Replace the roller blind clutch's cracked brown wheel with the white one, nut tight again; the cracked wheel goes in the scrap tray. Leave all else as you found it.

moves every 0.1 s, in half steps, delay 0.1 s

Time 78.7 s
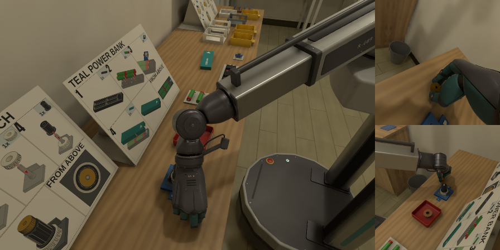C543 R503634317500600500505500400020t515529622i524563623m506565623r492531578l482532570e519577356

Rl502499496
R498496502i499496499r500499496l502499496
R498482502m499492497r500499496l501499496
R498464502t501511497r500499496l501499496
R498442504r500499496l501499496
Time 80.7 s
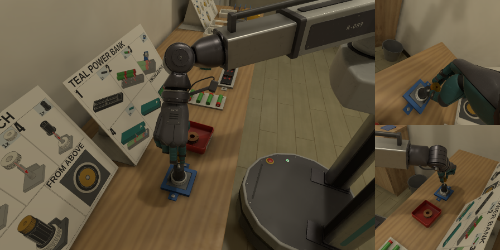C543 R493609343500600500490500401018t515530622i524562623m506565623r492528564l483531556e515556379

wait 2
R500502502
R498506500
R498508500
R498508500
R498508500
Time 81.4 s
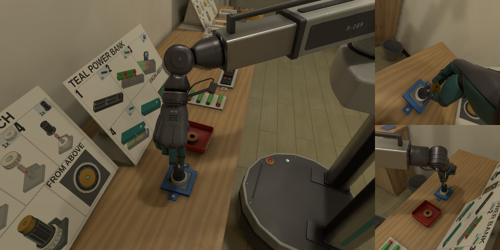C543 R492610343500600500490500401018t515530622i524562623m506564623r492528564l483531556e515557378

R498508502
R500510502
R500510502
R500510502
R498510502
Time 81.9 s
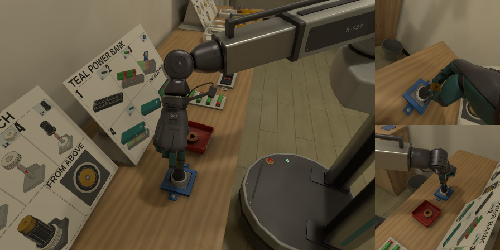C543 R492613342500600500490500401018t515530622i524562623m506565623r492528564l483531556e515559378

R498510502
R500510504
R500508504
R500510502
R498500502t501513496i499496499m500491497
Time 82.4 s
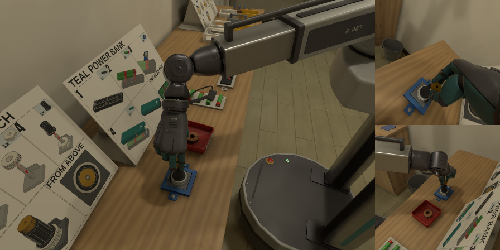C543 R492615342500600500490500401018t515530622i524562623m506565623r492528564l483531556e515561378

Rt501514496i499495499
hold
R500498502
hold
hold
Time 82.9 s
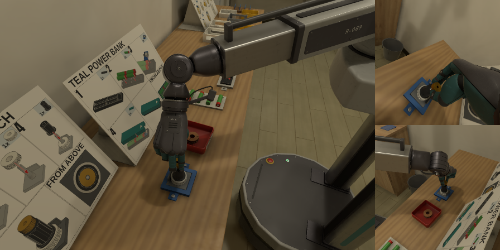C543 R492615342500600500490500401018t515531622i524561623m506565623r492528564l483531556e515561378

hold
R500502504
R500504504
R500506502
R498508502t502514495m499490497
R498500502
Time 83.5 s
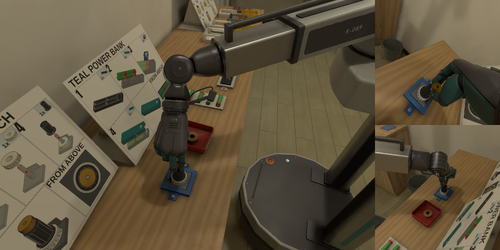C543 R492616342500600500490500401017t515531622i524561623m506565623r492528564l483531556e515561378

hold
R500500502m500490496
hold
hold
hold
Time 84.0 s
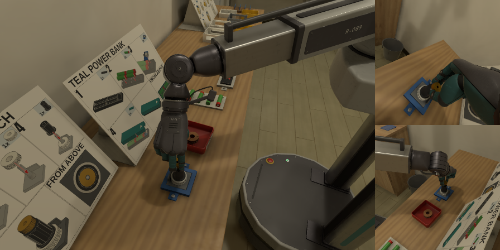C543 R492615342500600500490500401017t516531622i524561623m506564623r492528564l483531556e515561378

hold
R500498504
R502496504
R502498504
R500504502
R498508502
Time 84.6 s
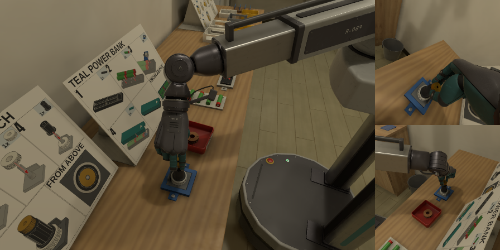C543 R492615342500600500490500401017t516530622i524561623m506564623r492528564l483531556e515561378

R498508502
R500504502
R500502502t499514496m500491497
hold
hold
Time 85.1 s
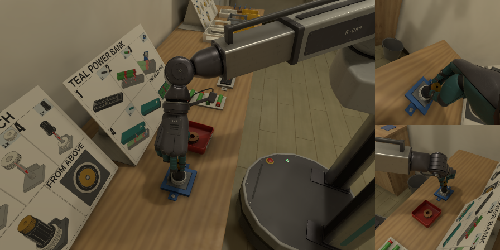C543 R493617342500600500490500401017t516530623i524561623m506564623r492528564l483531556e515562378

R498500502500518500500
R500500502500540500500t500520492i499494498m500490496
R500502502498562500500t500521492i499493498
R500502502500578500500t501522492m500489496
R500500500500592500500t501521492
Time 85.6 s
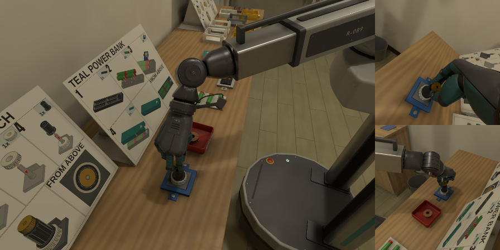C543 R492617342501600500451500413017t514530622i524560622m507564623r492528564l483531556e526562377

R498500500500600502500
R498500500500600502500
R498500500500600502500
R498500500500602502500
R498500500502608502500
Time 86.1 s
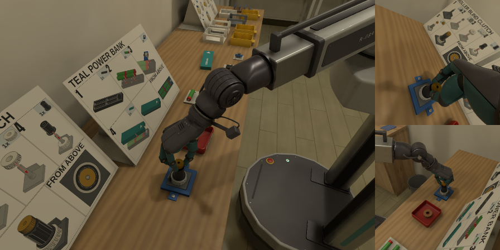C543 R492617342501600499401501484017t514531622i524560622m507565623r492528564l483531556e540562363

R496500502502614500500t503521492
R496500504502616500500
R496500504502616500500
R498500504502614500500
R498500502502614500500
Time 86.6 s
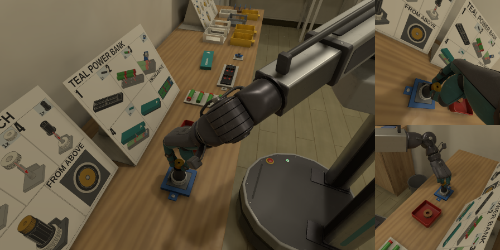C543 R492617342499600499435501576017t514531622i524560622m507565623r492528564l483531556e533563340

R498500502502616498500
R498500502502616498500t504520492m499487495
R500500504500614496500
R500500504500606496500
R500498504500588496500
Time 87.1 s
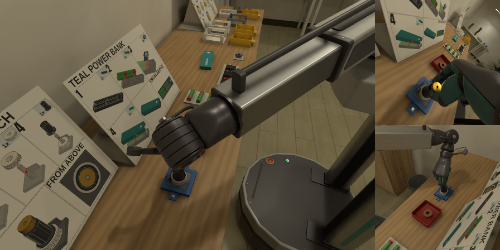C543 R492617343499600500530500595017t516531622i524561622m507564623r492528564l483531556e508563330

R500498502500560498500
R500498502500530498500
hold
hold
R500498500498498498500t501515495i498494499m499490497
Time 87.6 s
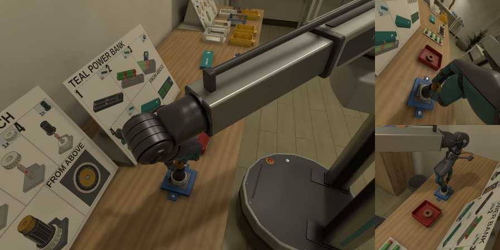C543 R492617343500600501555500584017t516531622i524561622m507564623r492528564l483531556e501563331

R500496500500492500500t500505499i499498500m500497499r500500499
R500496500500472500500t500499500i500500499m501500500r500500499l500500499
R500498500500448500500i501500500m500501500r499500500l499500500
R500500500498418500500t500500499i500501500r499500500l500500501
R500500502500396500500i500501500m500501500r500500501l501500501
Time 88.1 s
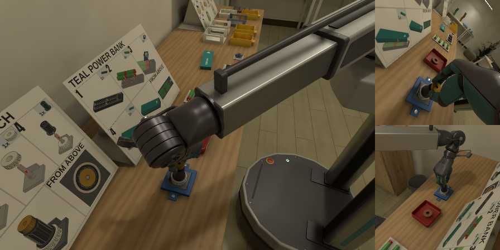C543 R492617342500600500522500598021t517528622i525563623m506566624r491528564l482531556e510563329

R502498502500384500500t499498499i500503499m500503499r501500500l501500500
R502498502500380502500t499494500i500509500m500506500r500500503l500500502
R502498502500380502500t499494500i500509499m500505499r500501505l500499506
R502500502500382502500t499497500i499505500r500501505l500500510
R500500502498382502500l500501510
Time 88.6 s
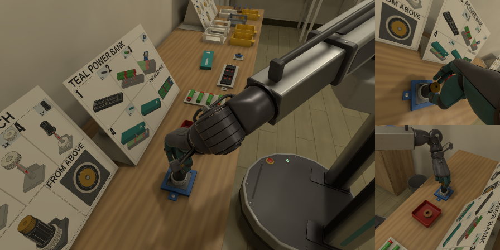C543 R492617342501600501426500567034t516523622i524572622m507572623r492529570l483530562e535562341

R500498504498382502500r500501503
R500498504498386502500r499501503l500502505
R502498504498390502500r499501503l500501502
R500498504498394500500r500501503l500501502
R498498506498400500500r500501503l501501502
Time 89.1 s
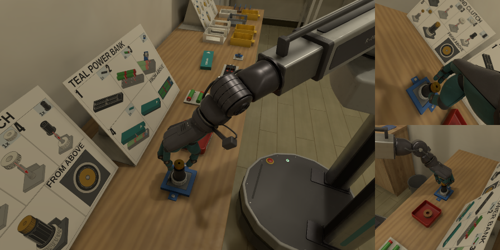C543 R493617342501600501404501473033t515523622i523572623m507572623r491531576l481532569e540561365

R496500506496400500500
R498500506496396500500
R496498504496392500500
R496498502496388498500l500500501
R496500502498382496500
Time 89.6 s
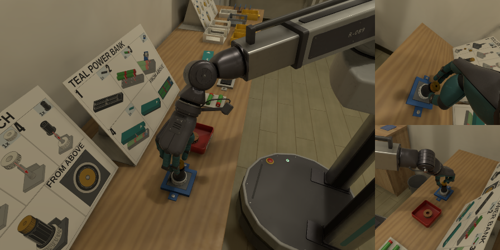C543 R492617343499600501466501406033t515523622i523572623m507572623r491532578l482533570e522562378

R498500502498380496500
R498498502498382498500
R498498502498382498500
R498498502500382496500
R496498502502382496500
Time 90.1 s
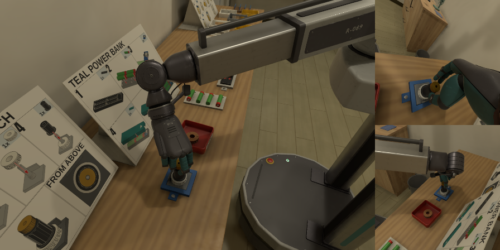C543 R492617343499600500566501425033t515523622i523572623m507572623r491532578l481532571e495563370

R498498502502386496500
R498498502502398496500
R498498500502420498500
R498498500502456498500
R500498502
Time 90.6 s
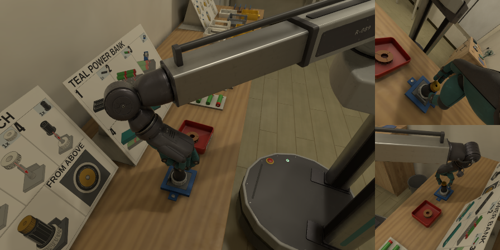C543 R492617343500600500600500492033t515523622i523572623m507572623r491532578l481532571e487563352

hold
hold
Rt500502500m500498500
Rt500506500i500496500m500495500
Rt500509500i500492500m500491500
Rt500510500i500490500m500490500
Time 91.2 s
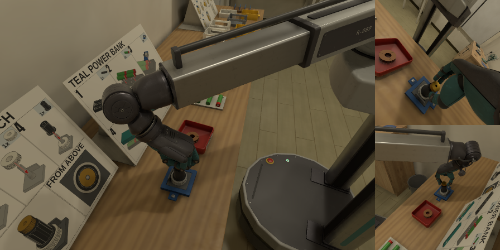C543 R492617343500600501600500493024t515528622i523568623m507567623r491532578l481532571e487563351

Rt500503500i500496500m500495500
Rt500502499i500500499m500499499
Rt501510496i499497499m499496497r500499497l501500498
Rt501517493i499493498m499492496r500499496l502499496
R500500502498504500500t502519492i499491497m499490496r500499496
